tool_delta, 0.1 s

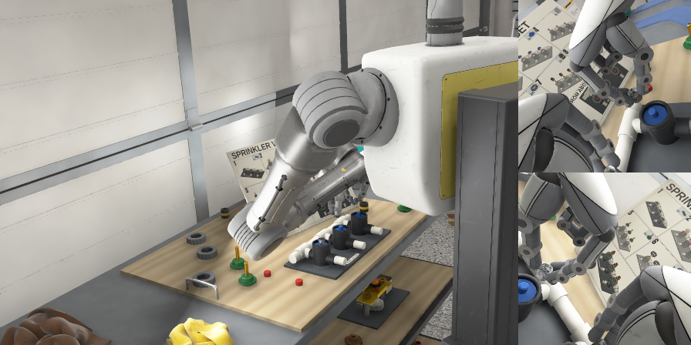R 236 614 1628, 0 100 0, -98 0 21, 9, tips 16 36 134, 26 59 135, 7 62 135, -11 47 60. L 171 614 1540, 0 100 0, 11 0 -99, 9, tips 16 -35 134, 26 -61 135, 7 -60 135, -11 -47 60. Base. Camera 741, -2 30 95, 100 7 0

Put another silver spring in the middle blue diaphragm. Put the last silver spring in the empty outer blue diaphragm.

R501500500500500500491t499510497i499495498m500495498r500500500 L499502501500500500491t500491497i499506498m500504498r500500500 B500500500
